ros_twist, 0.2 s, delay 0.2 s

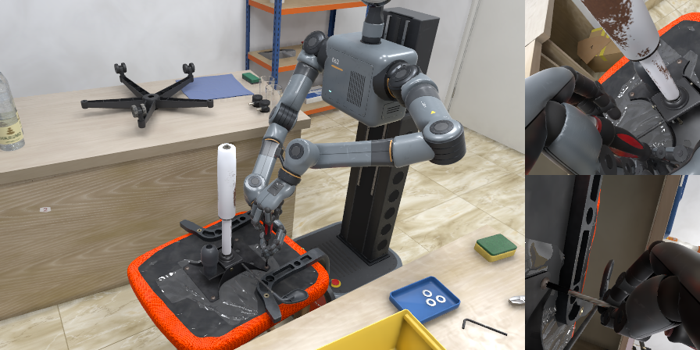R 565 221 693, 68 52 -51, -61 79 0, 0, tips 16 43 123, 24 51 125, 6 50 124, -13 47 120. L 567 225 823, -7 -4 -100, -99 -14 7, 44, tips 17 -16 123, 26 -77 125, 6 -77 124, -13 -40 66. Camera 1092 1025 1584, -45 -71 -54, -86 52 3

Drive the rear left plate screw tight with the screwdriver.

right_twist: {linear: {x: 0.000, y: 0.000, z: 0.000}, angular: {x: 0.00, y: 0.00, z: 0.00}}
right_gripper: {position: 0.000}
right_thumb: {thumb_x: 0.000, thumb_y: 0.000, thumb_z: 0.000}
right_index: {index_x: 0.000, index_y: 0.000, index_z: 0.000}
right_middle: {middle_x: 0.000, middle_y: 0.000, middle_z: 0.000}
right_ring: {ring_x: 0.000, ring_y: 0.000, ring_z: 0.000}
left_twist: {linear: {x: -0.003, y: -0.005, z: 0.004}, angular: {x: 0.05, y: 0.05, z: 1.02}}
left_gripper: {position: 0.044}
left_thumb: {thumb_x: 0.000, thumb_y: 0.000, thumb_z: 0.000}
left_index: {index_x: 0.000, index_y: 0.000, index_z: 0.000}
left_middle: {middle_x: 0.000, middle_y: 0.000, middle_z: 0.000}
left_ring: {ring_x: 0.000, ring_y: 0.000, ring_z: 0.000}
